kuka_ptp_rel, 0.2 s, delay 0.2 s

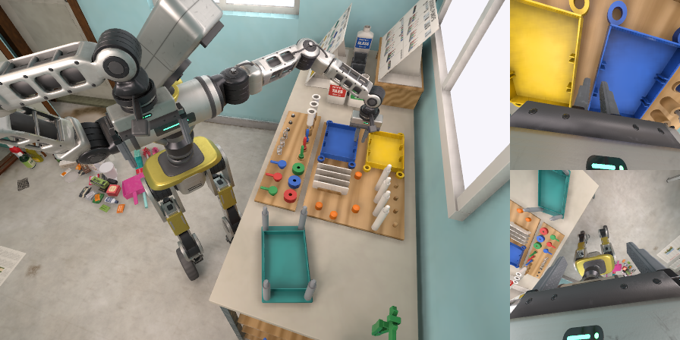R joints 156 26 -106 99 -30 98 -112, 281 -74 499, 0 0 -100, 0 -100 0, 110. L joints 86 99 -111 71 99 -67 -80, 244 669 77, 0 0 -100, -76 -65 0, 19. Torso joints 467. Base. Camera 737 -102 929, -54 30 -78, 52 85 -4

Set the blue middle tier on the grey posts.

R: PTP_REL {A1 0.03, A2 0.06, A3 0.01, A4 0.06, A5 0.01, A6 0.00, A7 0.01}
L: PTP_REL {A1 -1.40, A2 -1.52, A3 -2.42, A4 -1.43, A5 2.65, A6 3.13, A7 -1.49}
